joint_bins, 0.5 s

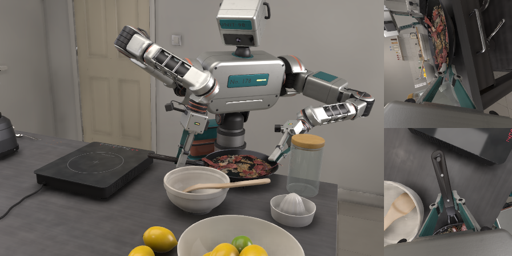R joints -25 130 28 109 -103 95 111, 514 -469 926, -5 -28 -96, -98 18 0, 26. L joints 87 27 -90 112 -148 34 -74, 569 -128 905, 36 -84 -42, 9 48 -87, 8. Torso joints 200. Camera 1548 -882 1387, -87 38 -29, 40 92 2

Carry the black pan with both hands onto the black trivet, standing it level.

123 128 128 129 127 123 133 0 122 128 128 125 124 125 127 0 128
